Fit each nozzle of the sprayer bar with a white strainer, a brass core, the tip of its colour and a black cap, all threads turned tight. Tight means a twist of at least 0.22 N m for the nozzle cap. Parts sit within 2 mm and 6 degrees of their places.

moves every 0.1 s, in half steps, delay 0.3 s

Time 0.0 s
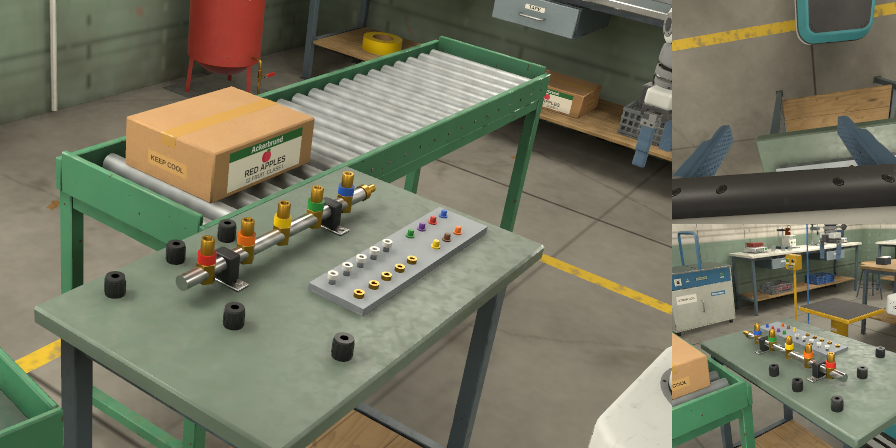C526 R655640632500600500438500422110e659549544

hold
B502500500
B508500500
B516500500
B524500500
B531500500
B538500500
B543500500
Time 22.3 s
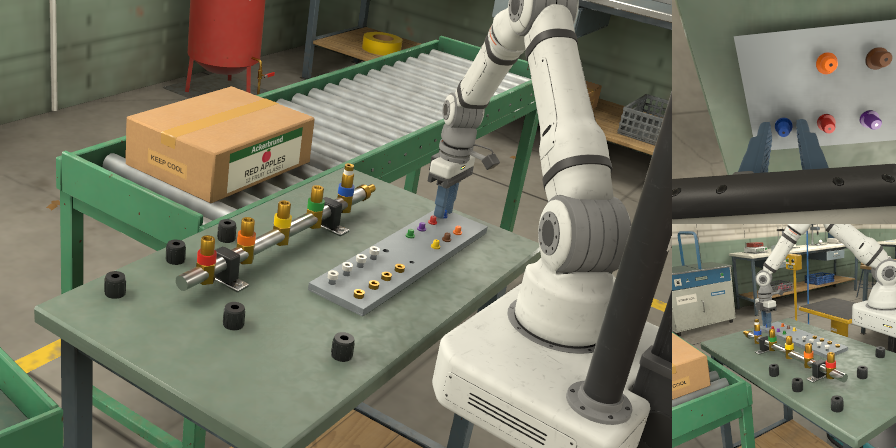C526 R580709696500600500442500419017e594581636

R500492500
R500480500500500500504
R490464498
R473450494
R451440490
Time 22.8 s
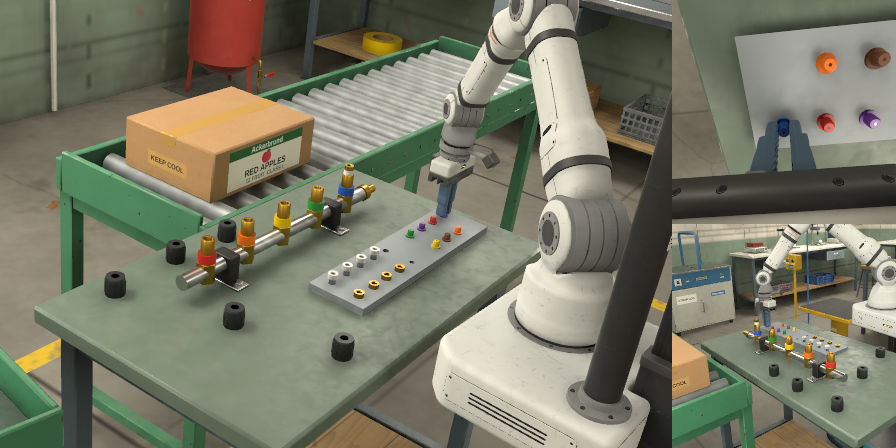C526 R580708696500600500442500419011e594580635

R431436488
R422438486
R416442486
R413446486
R413450486
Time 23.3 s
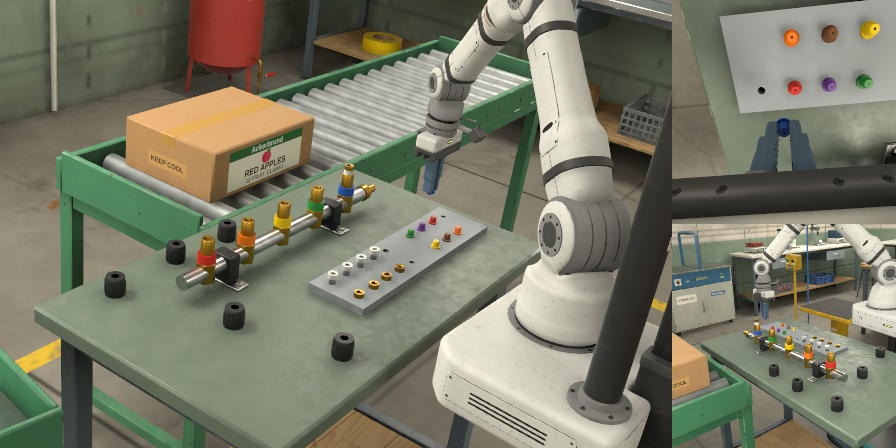C526 R566692693500600500442500418011e589573627

R410454485
R409458484
R409468484
R412480484
R429496488
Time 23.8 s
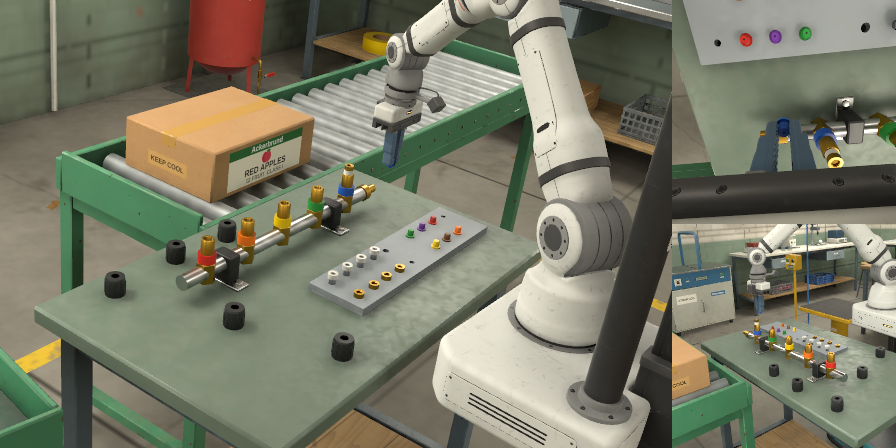C526 R542679690500600500442500419011e579571620

R457514493500498500500
R482520497
R494512500500500500500
hold
hold
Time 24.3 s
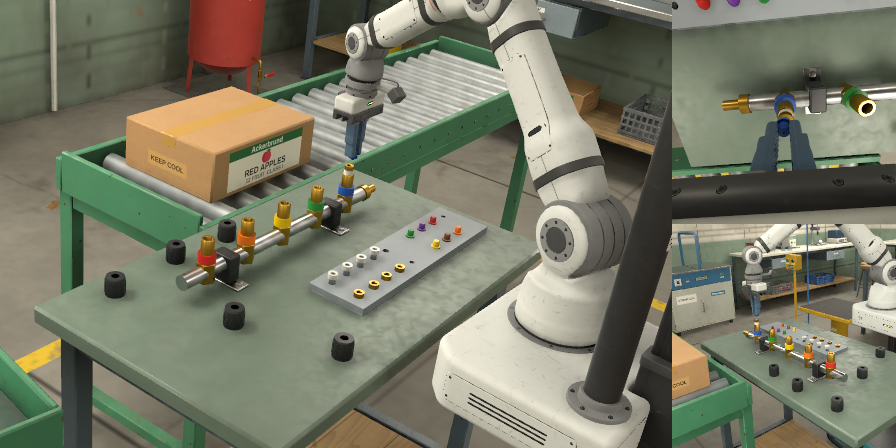C526 R526679687500600500443500418011e572574620

hold
R500502500
R498506501
R498510501
R500510500
R502510499
R502510499
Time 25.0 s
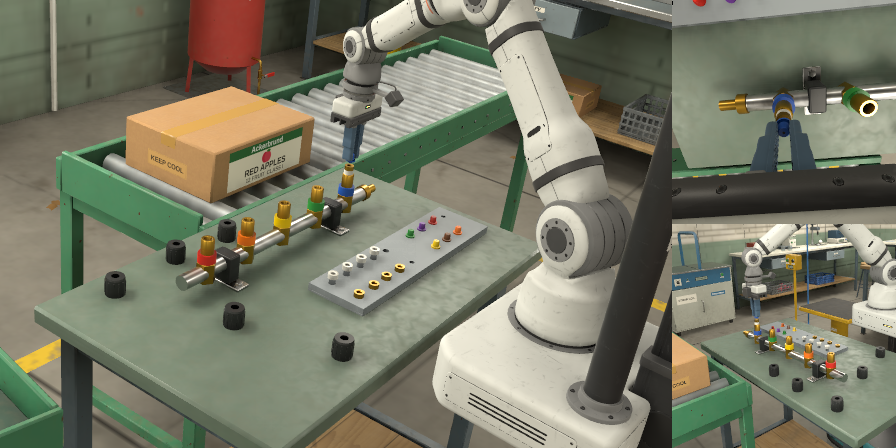C526 R526681687500600500442500418011e571575621

R500512500
R500510500
R500500500
hold
hold
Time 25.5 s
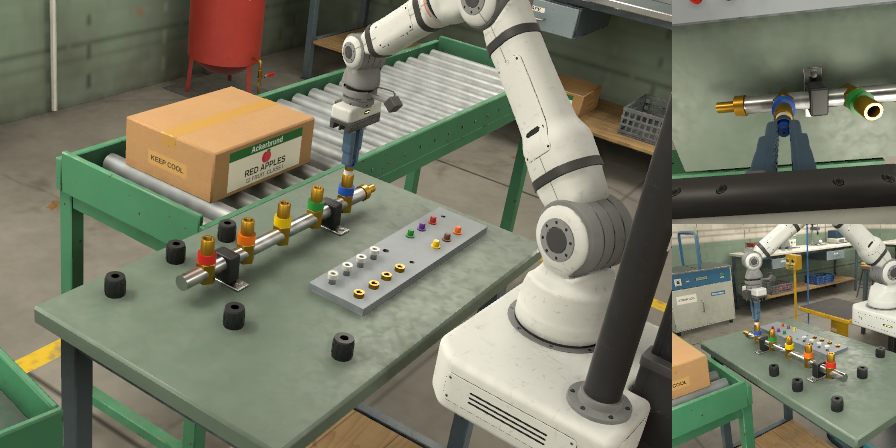C526 R526683687500600500442500418011e571576621

hold
hold
hold
R500500500500500500513
hold
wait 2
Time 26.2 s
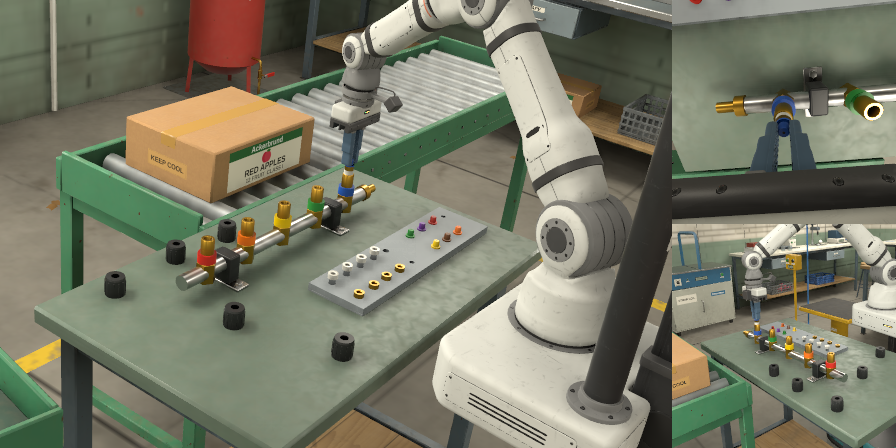C526 R526683687500600500442500418011e571576621

hold
hold
R500498500500498500500
R500484500500486500500
R499470498500470500526
R480466486500462500500
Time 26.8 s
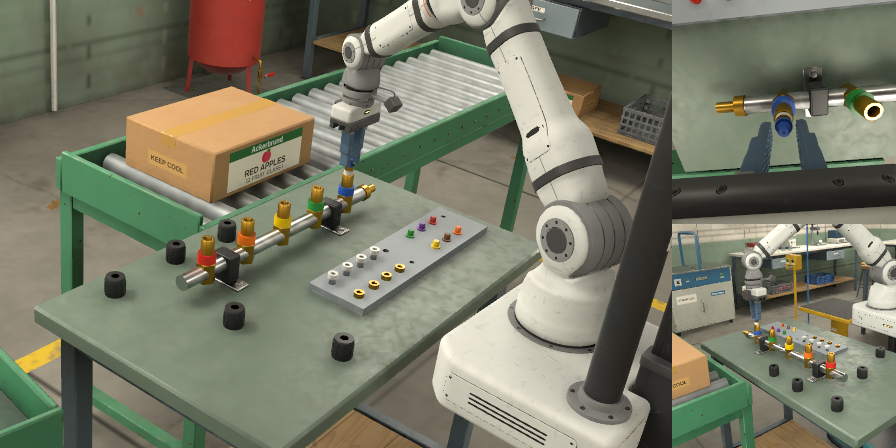C526 R526683687500600500443500418024e571576621

R455474470500460500500
R428492454500460500500
R412508444500462500500
R405522440500462500500
R406530438500460500500
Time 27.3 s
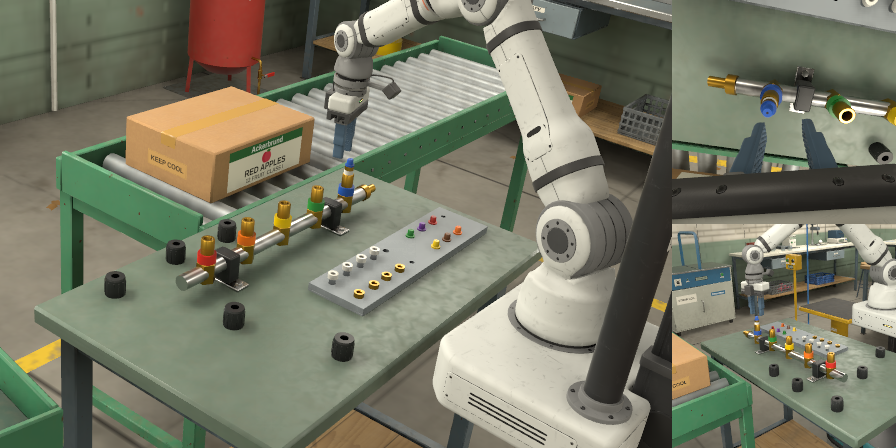C526 R517677681500600500472500404046e568574617

R408534440498460501500
R409538441498462501500
R410542443500462500500
R413546443501462502500
R417552445500460503500
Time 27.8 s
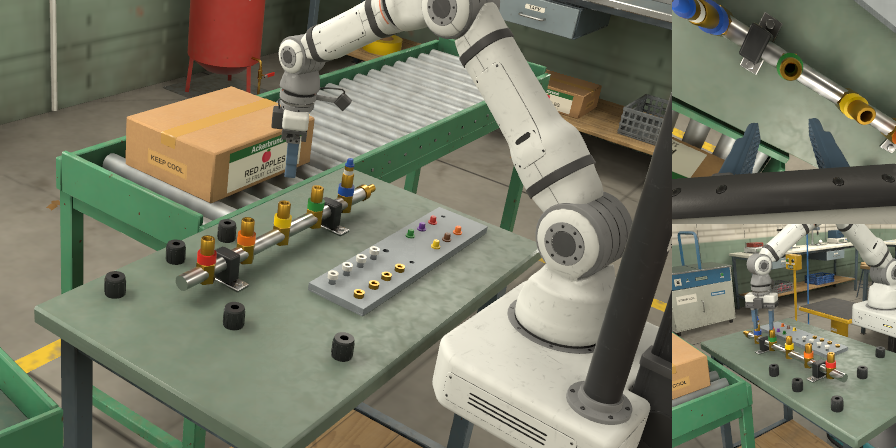C526 R492685665500600500508500400050e553581612

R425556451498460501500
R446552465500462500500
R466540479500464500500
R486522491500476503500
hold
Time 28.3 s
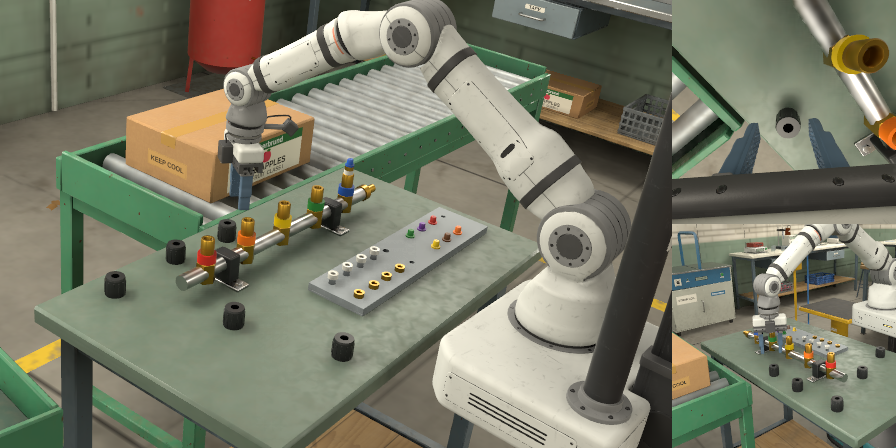C526 R472699652501600500544500410050e539593609

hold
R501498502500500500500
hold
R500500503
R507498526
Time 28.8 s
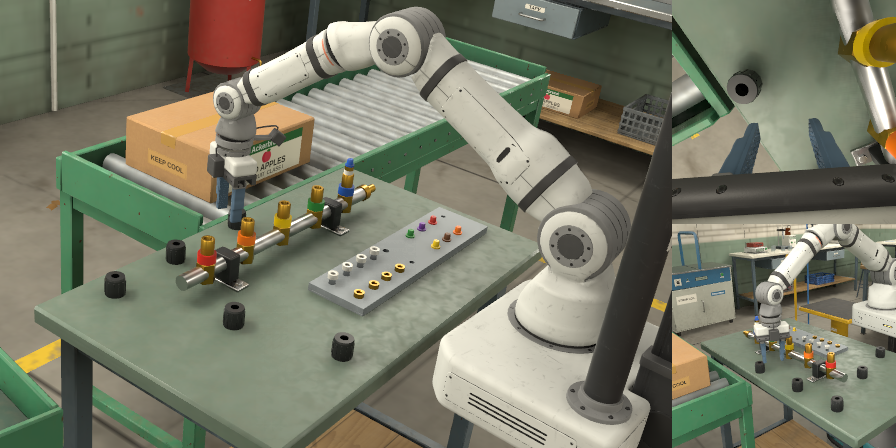C526 R470702651500600500553500415050e538595608

R514498552
R516502563
R513508558
R508508536
hold
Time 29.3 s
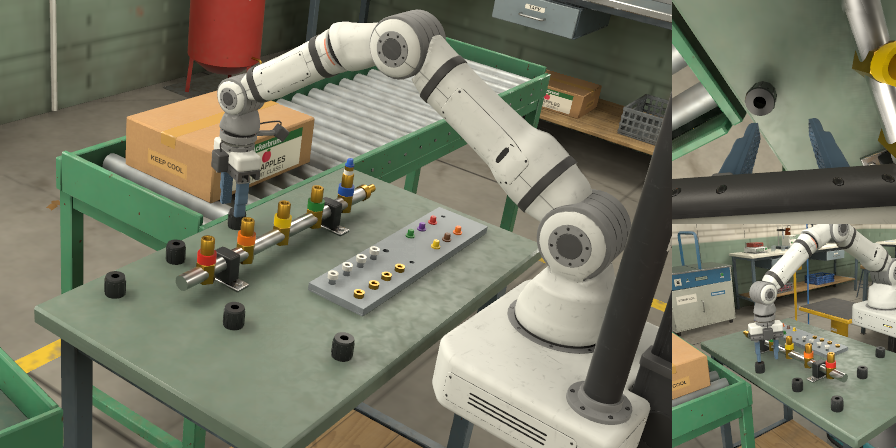C526 R472702660500600500553500415050e539598613

hold
hold
hold
hold
R501516502
